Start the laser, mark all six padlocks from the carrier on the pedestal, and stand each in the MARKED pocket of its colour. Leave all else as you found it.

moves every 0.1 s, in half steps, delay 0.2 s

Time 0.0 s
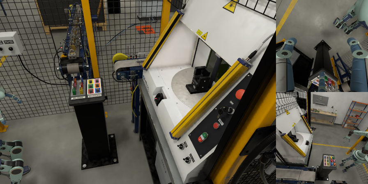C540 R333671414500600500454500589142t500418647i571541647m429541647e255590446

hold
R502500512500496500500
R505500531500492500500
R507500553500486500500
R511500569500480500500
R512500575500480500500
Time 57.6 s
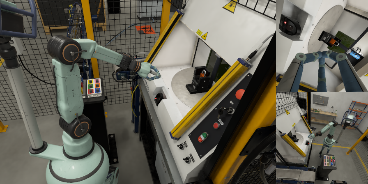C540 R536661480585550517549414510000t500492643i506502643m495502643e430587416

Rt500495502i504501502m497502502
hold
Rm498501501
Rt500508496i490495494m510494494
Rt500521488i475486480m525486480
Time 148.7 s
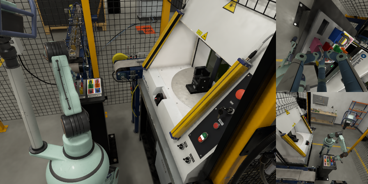C540 R385711531542591509589457518000t500494642i505501641m495501641e400613461

Rt500497502i500502502m499502502
Rt500507496i488495493m511495494
Rt500517489i477489482m522489482
R500496500t500499500i499501500m500501500
R500494500t500507496i489496494m510496494
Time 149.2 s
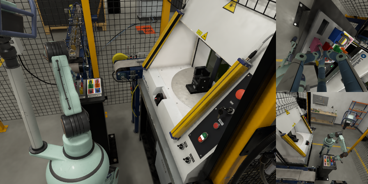C540 R385710531542591509589457518000t500493644i506501643m495502642e400613461

R499490498t500499501i499502501m500501501
R499484498t500508496i489496494m510495494
R500476500t500515491i481491487m519490487
R500462500t500515491i482491487m518491487
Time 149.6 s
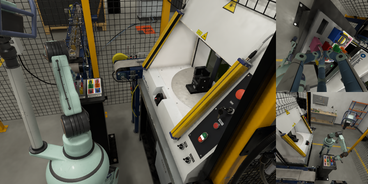C540 R384708531542591509589458518000t500491645i506502644m494502644e400612460

R500450500t500499501i500501501m499502501
R500436500t500504498i493498496m506498497
R504428500t500509495i487494492m512495493
R514424497t500497501i503503502m496503502
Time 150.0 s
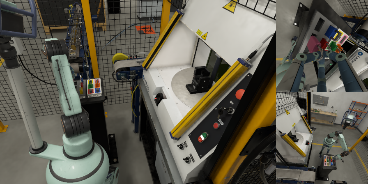C540 R385698531541591509589458518000t500491645i506502644m494503644e402609457

R528424494t500501500i498500500m501500500
R545432490499500498500t500505497i493497496m507497496
R562442485t500509496i490495494m510495495
R577454480i492496495m508496495
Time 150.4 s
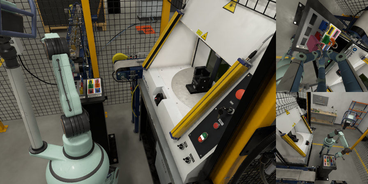C540 R391682529542590509589457518000t500490646i506503645m493503644e407603452

R587466477501500497500t500506497i493497496m507497496
R594472477500500496500t500505498i494497497m506498497
R598474475t500503499i495498498m504498498
R596476476501500497500i496498498m503499499
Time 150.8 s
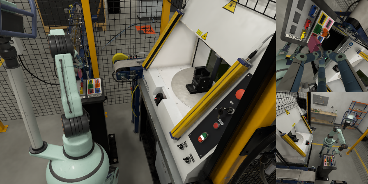C540 R410674525543590509588456518000t500492645i506503644m494503644e417596442

R598476475t500503499i497499499
R598478475500500496500t500502499i498499499m501500499
R600476475t500501500i499500500m501500500
R596476476m500500501
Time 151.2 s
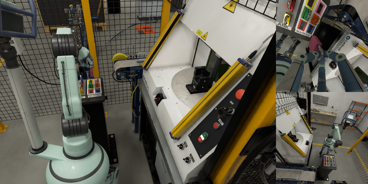C540 R432669519544589510587454518000t500491646i507503645m493503645e425591432

R596476476501502497500t500501500i499500500m500501501
R598478475i500501500
R596478476500500496500t500501499
R598476475
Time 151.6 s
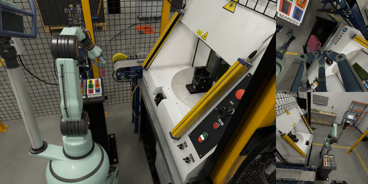C540 R453664514545589509587454518002t500490647i507504646m492504646e429588424

R601476476502500495500m499500500
R600478475t500501500
R598478475502500495500
R599478477
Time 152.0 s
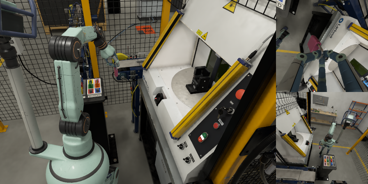C540 R475659508547588510586452518003t500489647i507505646m492505646e430587418

R599482477501500493500
R601484476501500493500
R600486475501500493500t500501499i501500500
R600488475503500492500
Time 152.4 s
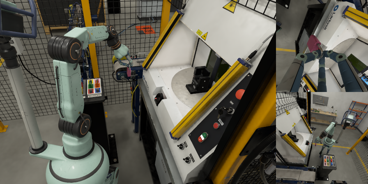C540 R497655503550586511584449518004t500489647i507505646m491505646e430587418

R601488476502500490500
R598492475501500488500
R600496475502502487500
R601498474502502487500
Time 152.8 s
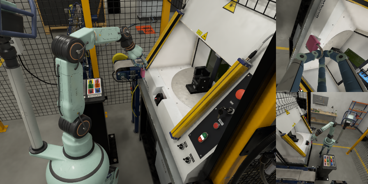C540 R519653497555583511581444517004t500488647i508505646m491505646e433588421

R602500475502500487500
R600500479503500485500
R600502479503500485500
R599504482503500485500
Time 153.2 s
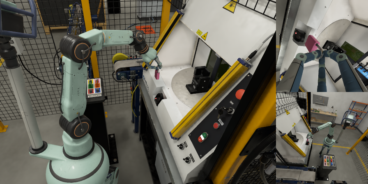C540 R542652491562577513576436516004t500488647i508505646m491505646e440590425

R597504487503500485500
R596504493503500485500
R596506497503500485500
R593506505503500485500
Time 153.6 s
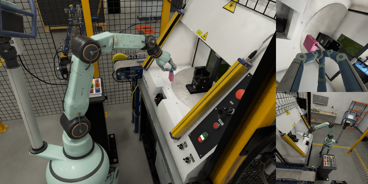C540 R564653488570570514569429514005t500488647i508505646m491505646e450594430

R589506510503500485500
R581506512503500485500
R574504515503500485500
R562504515502500487500
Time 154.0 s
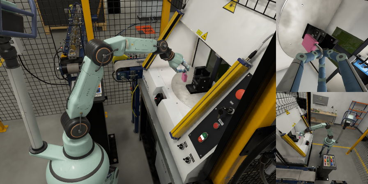C540 R583654489577562515561422513005t500488647i508505646m491505646e462600435

R545504512503498492500
R529502507503498494500
R514500506502500495500
R505500504
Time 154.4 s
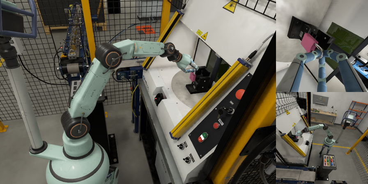C540 R594654491580557517556418512005t500488647i508505646m491505646e470605438

R501500502
hold
hold
hold
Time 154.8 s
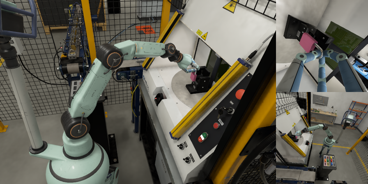C540 R595654492581556517555417511005t500488647i508505646m491505646e470606438

R505500502
R513500502
R523500506
R532500506
